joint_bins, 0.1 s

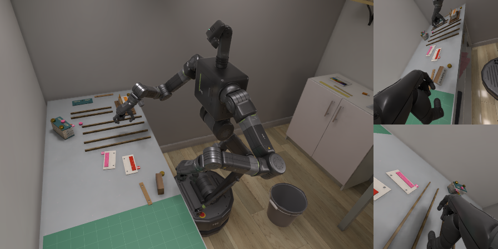R joints 34 26 -32 111 19 -92 38, 498 -165 926, 2 0 -100, 100 -1 2, 36, tips 15 11 112, 15 82 113, 6 43 74, -10 40 66, -21 39 59. L joints -13 59 27 117 88 -83 -35, 329 381 966, -1 0 -100, -64 77 1, 13, tips 17 -27 106, 17 -67 108, 6 -43 74, -10 -40 66, -21 -39 60. Torso joints 335. Base. Camera 653 1018 1811, -34 -72 -61, -92 39 6

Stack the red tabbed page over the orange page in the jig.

133 114 119 121 116 125 135 96 128 128 128 128 128 128 128 128 128 128 128 128 128 128 128 128 128 128 128 128 128 128 35 128 128 128 128 128 128 128 128 128 128 128 128 128 128 128 128 128 128 128
